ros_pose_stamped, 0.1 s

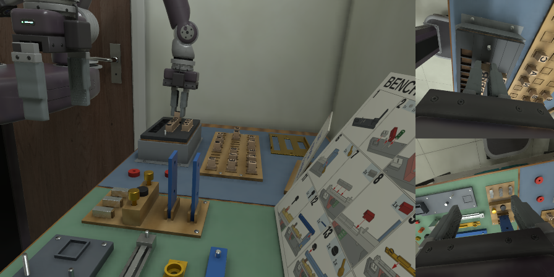R 280 -226 199, 0 0 -100, -1 100 0, 94. L 347 225 97, -6 -8 -100, 100 0 -6, 16. Base. Camera 551 -617 292, -12 95 -30, 99 15 5
right_pose: {position: {x: 0.2802, y: -0.2255, z: 0.1994}, orientation: {x: 0.004, y: -1.000, z: 0.000, w: 0.001}}
right_gripper: {position: 0.0940}
left_pose: {position: {x: 0.3473, y: 0.2251, z: 0.0969}, orientation: {x: 0.705, y: 0.708, z: -0.048, w: 0.008}}
left_gripper: {position: 0.0159}
base: {forward: 0.0000, left: 0.0000, turn_left: 0.000}

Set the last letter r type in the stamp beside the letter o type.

right_pose: {position: {x: 0.2803, y: -0.2255, z: 0.1993}, orientation: {x: 0.004, y: -1.000, z: 0.000, w: 0.002}}
left_pose: {position: {x: 0.3480, y: 0.2251, z: 0.0942}, orientation: {x: 0.703, y: 0.709, z: -0.045, w: 0.008}}
left_gripper: {position: 0.0000}
base: {forward: -0.0001, left: -0.0001, turn_left: 0.000}
